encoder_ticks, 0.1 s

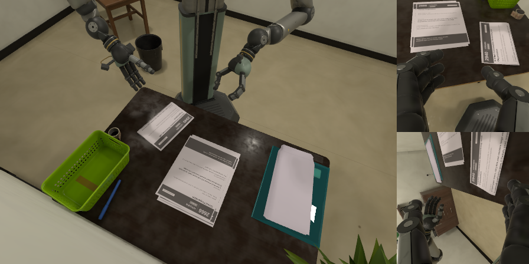R joints 2 109 -99 129 47 18 -132, 244 -381 177, 66 48 -57, -46 -34 -82, 126, tips 0 -76 145, 23 74 147, 0 74 147, -23 74 146. L joints 9 32 -58 125 -17 -43 123, 380 -92 148, 43 -70 -57, -85 -52 0, 59, tips 0 39 145, 23 -37 147, 0 -37 147, -23 -37 147. Torso joints 754. Camera 895 -424 784, -49 22 -85, 35 94 4
2068,3292,925,3519,2587,2256,546,126,0,-76,145,23,74,147,0,74,147,-23,74,146,2149,2413,1393,3470,1855,1555,3446,59,0,39,145,23,-37,147,0,-37,147,-23,-37,147,754

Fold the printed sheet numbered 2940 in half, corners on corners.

done
